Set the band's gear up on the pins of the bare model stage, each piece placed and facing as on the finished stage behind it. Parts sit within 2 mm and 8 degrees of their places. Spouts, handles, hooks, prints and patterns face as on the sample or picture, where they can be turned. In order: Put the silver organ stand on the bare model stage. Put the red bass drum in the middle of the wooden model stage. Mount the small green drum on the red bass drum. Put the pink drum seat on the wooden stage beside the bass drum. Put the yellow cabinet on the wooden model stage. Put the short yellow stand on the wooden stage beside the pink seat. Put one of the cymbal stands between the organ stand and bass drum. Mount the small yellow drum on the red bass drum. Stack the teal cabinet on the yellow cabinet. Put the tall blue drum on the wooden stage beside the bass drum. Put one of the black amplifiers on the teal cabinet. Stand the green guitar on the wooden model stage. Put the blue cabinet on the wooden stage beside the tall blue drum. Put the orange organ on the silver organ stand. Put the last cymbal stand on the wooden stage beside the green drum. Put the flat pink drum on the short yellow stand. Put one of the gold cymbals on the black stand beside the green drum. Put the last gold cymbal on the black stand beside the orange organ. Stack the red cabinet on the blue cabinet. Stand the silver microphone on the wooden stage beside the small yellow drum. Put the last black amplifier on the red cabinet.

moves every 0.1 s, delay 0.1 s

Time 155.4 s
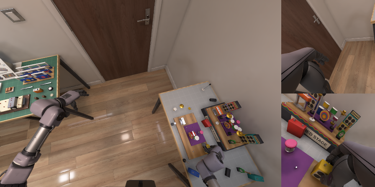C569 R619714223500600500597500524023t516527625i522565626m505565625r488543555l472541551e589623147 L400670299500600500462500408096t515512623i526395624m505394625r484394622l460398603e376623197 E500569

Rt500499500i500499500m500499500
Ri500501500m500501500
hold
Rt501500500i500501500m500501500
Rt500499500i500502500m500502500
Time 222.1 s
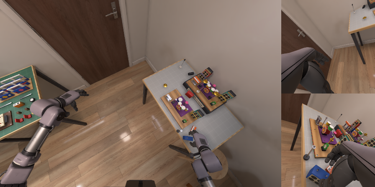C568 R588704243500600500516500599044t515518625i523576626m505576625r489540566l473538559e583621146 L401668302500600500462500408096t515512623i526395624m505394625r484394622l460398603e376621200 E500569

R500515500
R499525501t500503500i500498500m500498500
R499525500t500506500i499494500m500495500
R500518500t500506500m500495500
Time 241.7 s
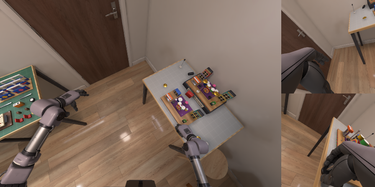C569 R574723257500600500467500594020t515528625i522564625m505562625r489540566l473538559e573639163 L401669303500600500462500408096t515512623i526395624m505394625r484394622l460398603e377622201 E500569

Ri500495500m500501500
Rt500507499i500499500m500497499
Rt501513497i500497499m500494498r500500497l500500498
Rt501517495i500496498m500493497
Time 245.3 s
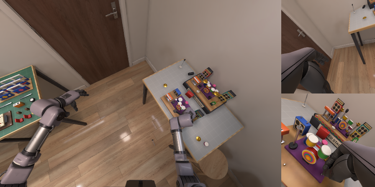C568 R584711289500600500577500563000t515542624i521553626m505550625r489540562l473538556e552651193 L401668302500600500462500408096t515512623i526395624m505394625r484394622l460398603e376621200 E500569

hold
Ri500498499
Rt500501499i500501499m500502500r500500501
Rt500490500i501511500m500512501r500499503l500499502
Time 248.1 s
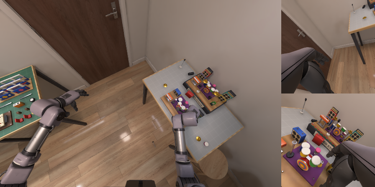C568 R584697289500600500577500563063t515494624i525600626m505544586r489540566l473537559e552651193 L401668302500600500462500408096t515512623i526395624m505394625r484394622l460398603e376621200 E500569

Rm500499494
Rm500500497
hold
hold
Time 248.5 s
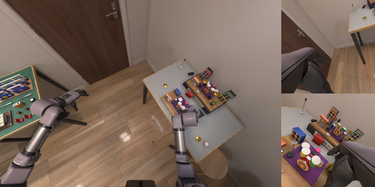C568 R584697289500600500577500563071t515488623i526604625m505544575r489540566l473537559e552651193 L401668302500600500462500408096t515512623i526395624m505394625r484394622l460398603e376621200 E500569

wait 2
R503492503500491500500
R507484506500480500500
R511478509500473500500
R511476510500469500500
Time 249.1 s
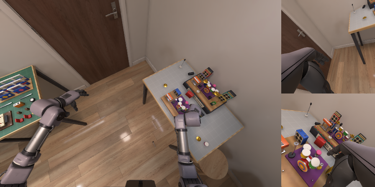C568 R586694290500600500568500573071t515488623i526604625m505544575r489540566l473537559e556651191 L401668302500600500462500408096t515512623i526395624m505394625r484394622l460398603e376621200 E500569

R511474511500467500500
R512473510500467500500
R512473510500467501500
R511474510500467501500
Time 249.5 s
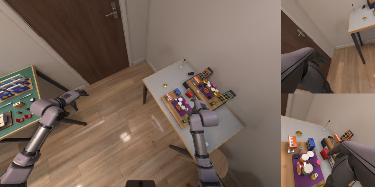C568 R591683294501600500527500596071t515488623i526604625m505544575r489540566l473537559e580646190 L401668302500600500462500408096t515512623i526395624m505394625r484394622l460398603e376621200 E500569

R512474511500467501500
R511476510500470501500
R509480508500475501500
R507485506500481501500
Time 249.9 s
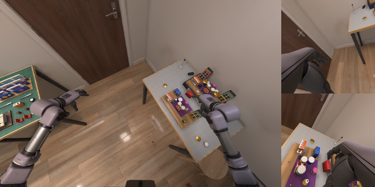C568 R595673299501600500481500598071t515488623i526604625m505544575r489540566l473537559e609630194 L401668302500600500462500408096t515512623i526395624m505394625r484394622l460398603e376621200 E500569

R504493503500491501500
hold
R500500500500500500500
hold
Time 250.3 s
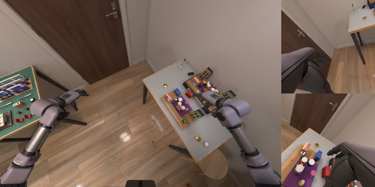C568 R597669300500600500464500593071t515488623i526604625m505544575r489540566l473537559e619621197 L401668302500600500462500408096t515512623i526395624m505394625r484394622l460398603e376621200 E500569

hold
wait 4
B500503495
B500508487
B500515477
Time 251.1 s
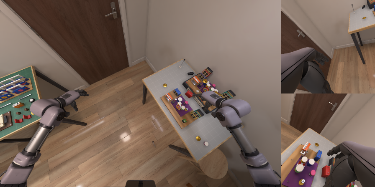C568 R597668300500600500464500593071t515488623i526604625m505544575r489540566l473537559e619622197 L401668303500600500461500408096t515512623i526395624m505394625r484394622l460398603e376621200 E500569

B500521468
B500526459
B500532450
B501537442
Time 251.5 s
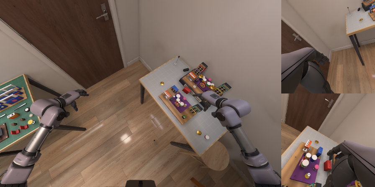C569 R599670298500600500466500594071t515488623i526604625m505544575r489540566l473537559e620623197 L402670304500600500460500408096t515512623i526395624m505394625r484394622l460398603e378623200 E500569

B501540436
B501543431
B502546426
B502549422
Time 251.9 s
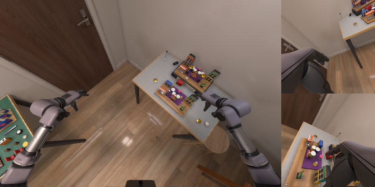C569 R596669298500600500465500594071t515488623i526604625m505544575r489540566l473537559e618622198 L400669303500600500460500408096t515512623i526395624m505394625r484394622l460398603e376622198 E500569

B502552417
B502553416
B503552417
B503552417
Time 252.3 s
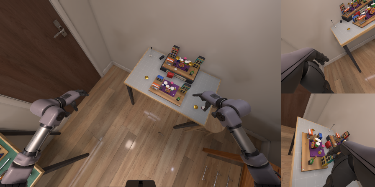C568 R597666301500600500466500594071t515488623i526604625m505544575r489540566l473537559e620619202 L401666307500600500460500408096t515512623i526395624m505394625r484394622l460398603e378619202 E500569

B502550421
B502548425
B502545429
B501542432
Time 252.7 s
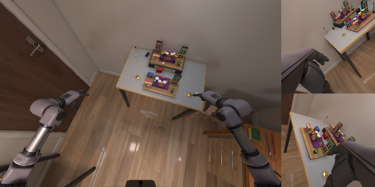C568 R598669300500600500465500594071t515488623i526604625m505544575r489540566l473537559e621622200 L402669305500600500460500408096t515512623i526395624m505394625r484394622l460398603e378622200 E500569

B501538439
B501534446
B500529454
B500523463
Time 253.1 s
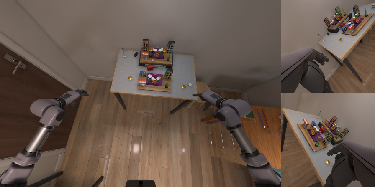C569 R597669301500600500464500593071t515488623i526604625m505544575r489540566l473537559e621622200 L400669302500600500462500408096t515512623i526395624m505394625r484394622l460398603e378622198 E500569

B500518471
B500512480
B500506490
hold
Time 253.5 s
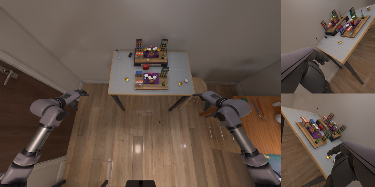C569 R600668301500600500463500593071t515488623i526604625m505544575r489540566l473537559e623621199 L404668302500600500462500407096t515512623i526395624m505394625r484394622l460398603e381621200 E500569

hold
hold
hold
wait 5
R500501500 L500501500
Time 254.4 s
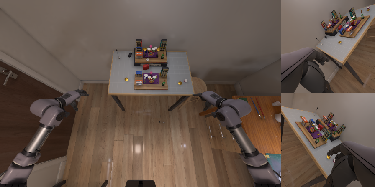C569 R600668302500600500463500593071t515488623i526604625m505544575r489540566l473537559e623621199 L404668302500600500462500407096t515512623i526395624m505394625r484394622l460398603e380621200 E500569

R500503500e500503500 L500503500e500503500
R500507500e501507500 L500507500e500507500
R500510500e501510500 L500510500e499510500
R500513500e501513500 L500513500e499513500
